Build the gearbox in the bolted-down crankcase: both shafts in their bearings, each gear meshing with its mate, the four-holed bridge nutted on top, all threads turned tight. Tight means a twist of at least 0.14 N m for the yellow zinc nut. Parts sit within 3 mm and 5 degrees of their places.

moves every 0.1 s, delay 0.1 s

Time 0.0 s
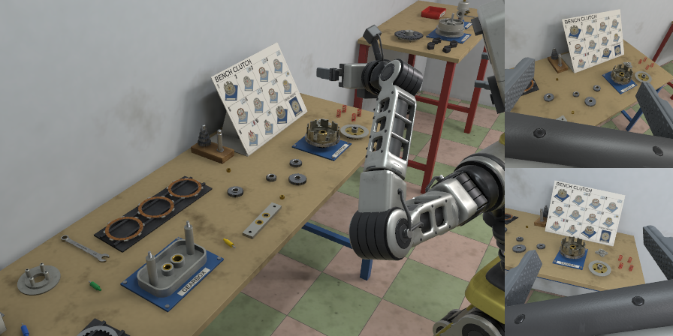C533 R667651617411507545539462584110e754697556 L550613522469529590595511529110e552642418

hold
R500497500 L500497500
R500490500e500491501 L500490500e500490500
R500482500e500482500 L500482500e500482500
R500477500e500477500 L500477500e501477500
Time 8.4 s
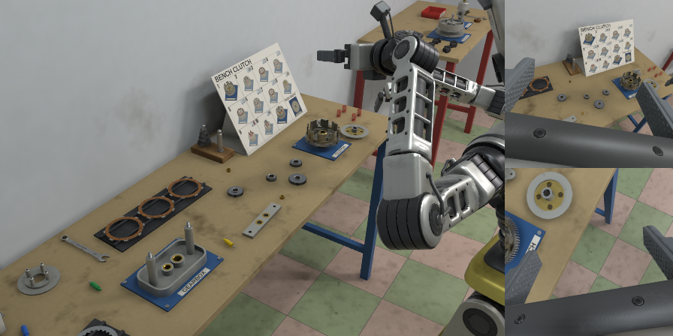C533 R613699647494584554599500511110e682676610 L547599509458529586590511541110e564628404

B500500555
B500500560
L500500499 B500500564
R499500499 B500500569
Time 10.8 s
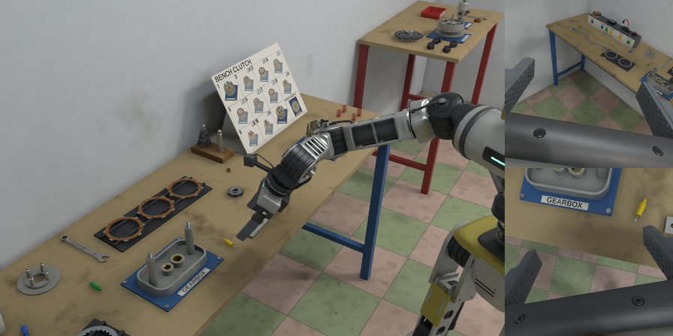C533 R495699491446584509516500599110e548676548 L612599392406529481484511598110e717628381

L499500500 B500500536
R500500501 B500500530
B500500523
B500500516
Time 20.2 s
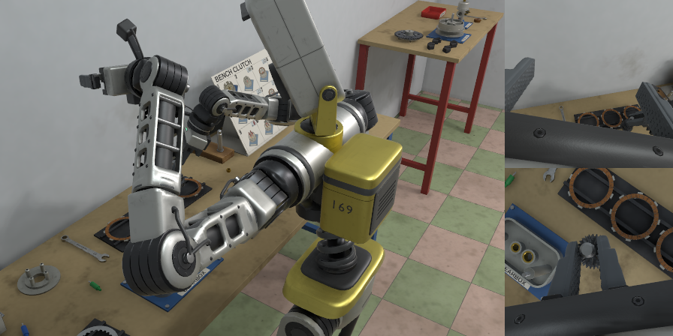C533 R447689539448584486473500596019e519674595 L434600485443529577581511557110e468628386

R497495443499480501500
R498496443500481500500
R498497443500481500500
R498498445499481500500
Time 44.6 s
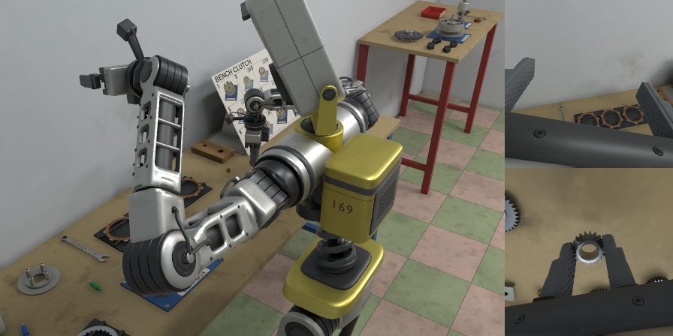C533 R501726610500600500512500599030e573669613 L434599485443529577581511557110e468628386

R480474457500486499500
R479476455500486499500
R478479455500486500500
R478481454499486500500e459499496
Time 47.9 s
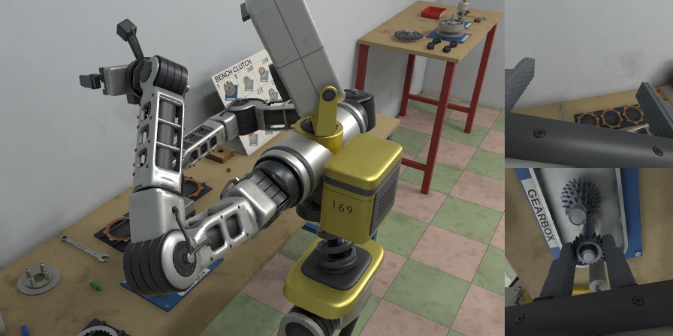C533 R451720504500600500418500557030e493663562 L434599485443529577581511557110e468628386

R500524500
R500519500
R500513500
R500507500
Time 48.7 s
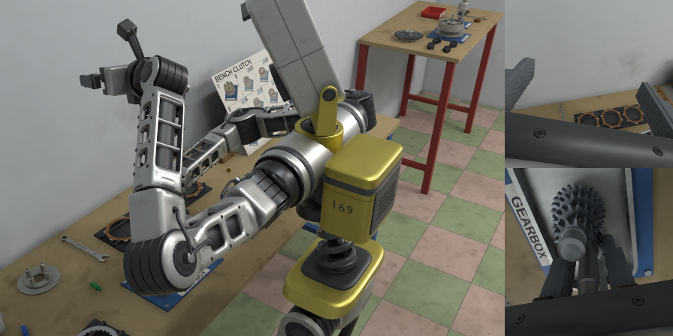C533 R451731504500600500418500557031e494667561 L434600485443529577581511557110e468628386

R500501500
hold
R500497500
R500487500
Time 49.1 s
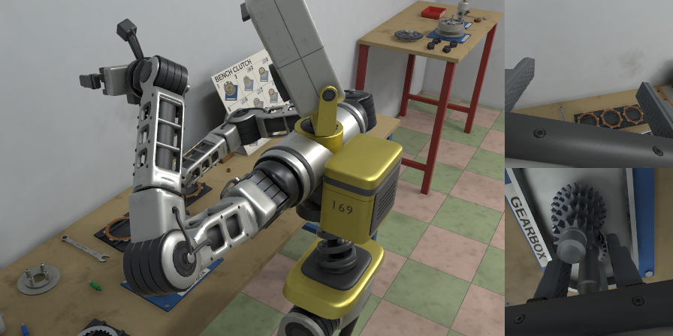C533 R451731504500600500418500557038e494667561 L434599485443529577581511557110e468628386

R500475500
R500464500
R501458501500500500526
R503458506500502500500
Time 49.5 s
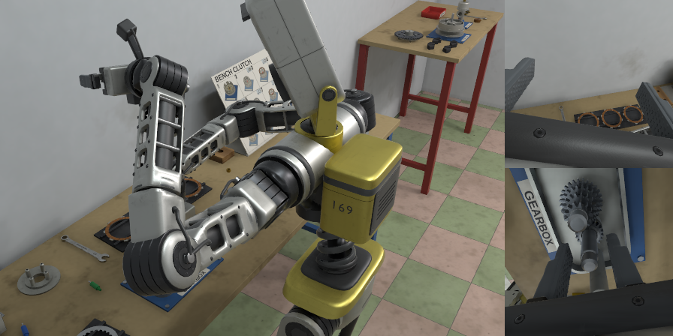C533 R451716504500600500418500557047e493660562 L434599485443529577581511557110e468628386

R509464513500505501500
R519479527499510502500e513496535
R527493539499514503500e522505547
R531501545499516504500
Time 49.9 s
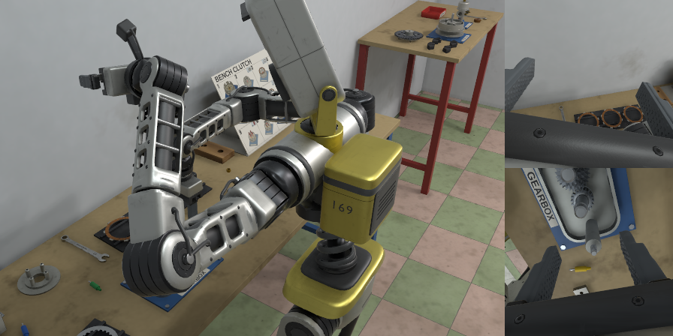C533 R457706512497600500425498566064e496656571 L434599485443529577581511557110e468628386

R532502546499516504500
R532503546500516503500
R532504546500516503500
R532505546499517503500
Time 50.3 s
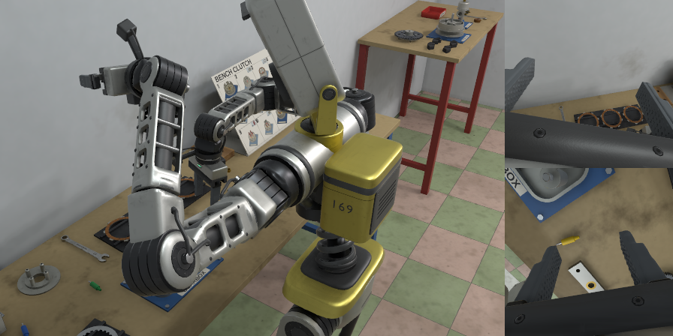C533 R472707535490599500445494584064e515659597 L434600485443529577582511557110e468628386

R532505546499517503500
R531505546500516503500
R530506546500516503500
R529507547499516504500
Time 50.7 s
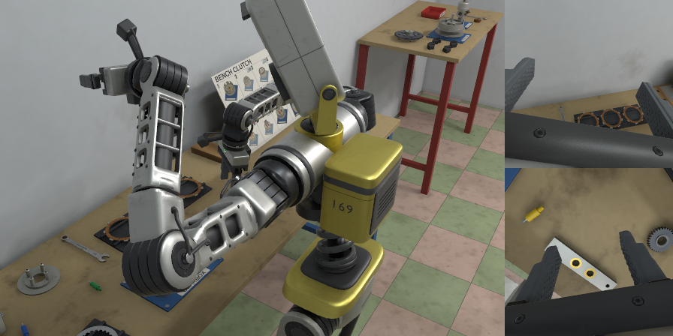C533 R486709555485599502468493595064e539660611 L434599485443529577582511557110e468628386

R528507548499516504500
R527507549500516503500
R527508549500516503500
R527508548500516504500
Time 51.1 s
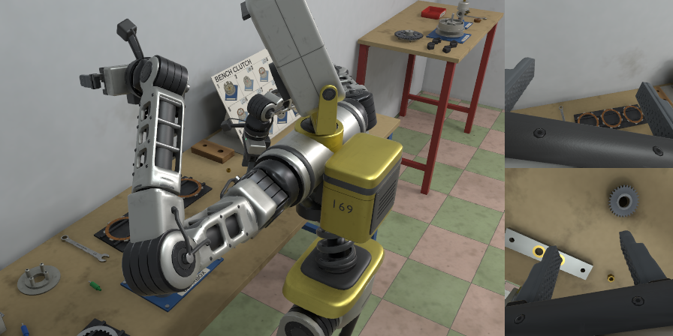C533 R498712576480598505493493599064e568658615 L434600485443529577582511557110e468628386

R528508548500516504500
R531509546499515503500
R534510544499516504500
R536511542500517504500
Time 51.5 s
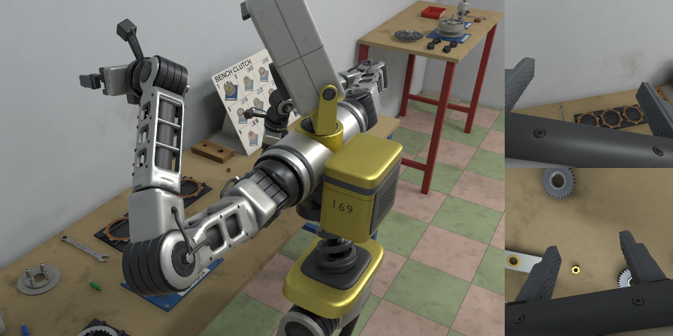C533 R512716596476597509517495598064e594652610 L434600485443529577582511557110e468628386

R538511541500516504500
R537512541499516504500
R535513541499517504500e528487480
R532513541500516503500e520492484
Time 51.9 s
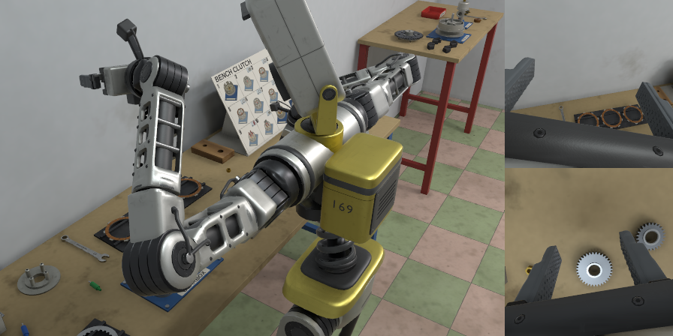C533 R526721612473595514538497592064e607645602 L434599485443529577581511557110e468628386

R528512539500514503500
R522509531500511503500
R515506521500508502500
R507503510
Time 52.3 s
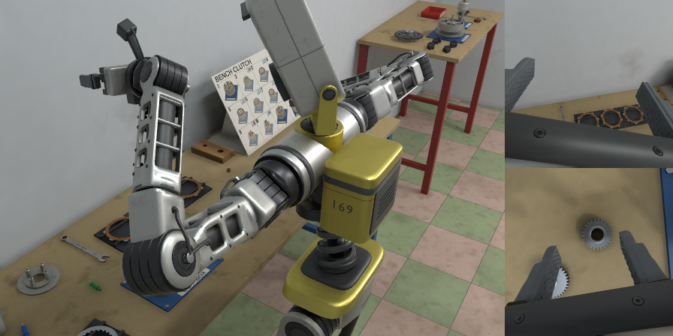C533 R538726628472594519556500583064e614642596 L434599485443529577581511557110e468628386

hold
R500500500
hold
R499502500
R497510500
R495519500
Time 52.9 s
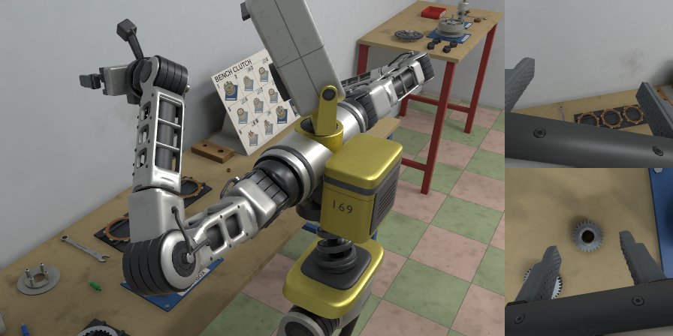C533 R538727629472594520557500582064e613643597 L434599485443529577581511557110e468628386

R495524500500501500500
R496524501
R497519502500500500500
R498513502
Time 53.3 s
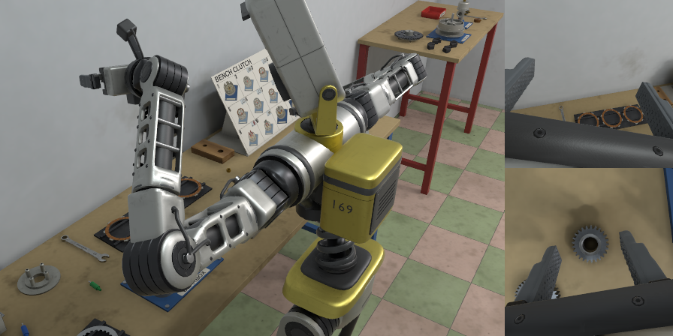C533 R536736629472594520558500582064e610645600 L434599485443529577581511557110e468628386

R499507501
hold
hold
R500500500500500500460
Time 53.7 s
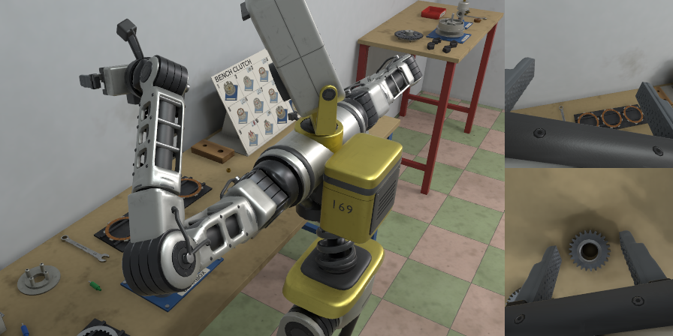C533 R536740630472594520558500582064e608647602 L434599485443529577581511557110e468628386

R500500500500500500460
R500500500500500500460
R500500500500500500462
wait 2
R502488499
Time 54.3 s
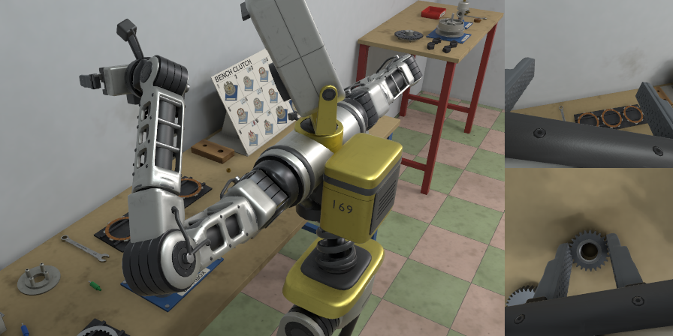C533 R536740630472594520558500582038e608647602 L434599485443529577581511557110e468628386

R503477497
R502470493500499500500
R498467489500497500500
R488470478500493500500
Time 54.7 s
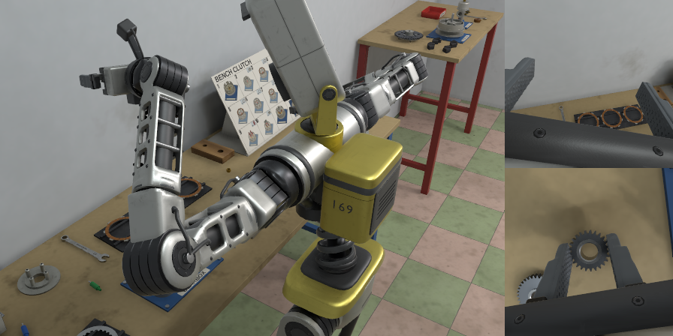C533 R536731628472594520557500582038e612644599 L434599485443529577581511557110e468628386

R477475467500489500500
R470478463500487500500
R467479463499486500500
R465480464499485500500
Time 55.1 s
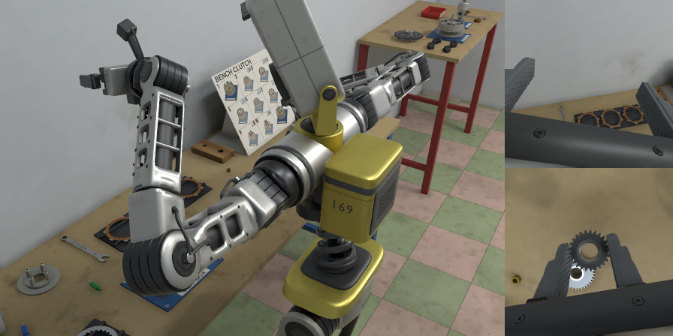C533 R528719616469594516544500590038e612643598 L434599485443529577581511557110e468628386

R463482465500485500500
R462483466500486500500
R461485466500486500500
R463486463500486500500e456514520
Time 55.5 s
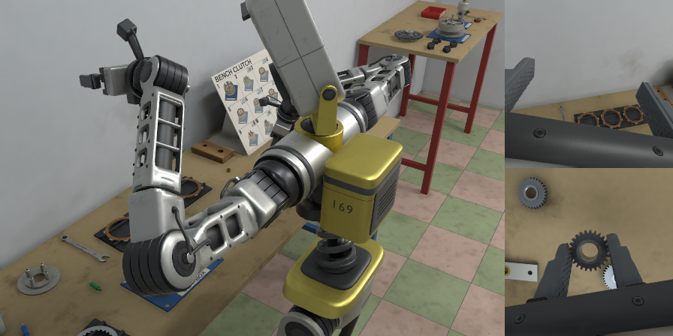C533 R510710598467594507521500598038e596651609 L434599485443529577581511557110e468628386

R465488461500487501500e454509517
R468489459500488501500
R470491457499488500500
R472491455499487500500
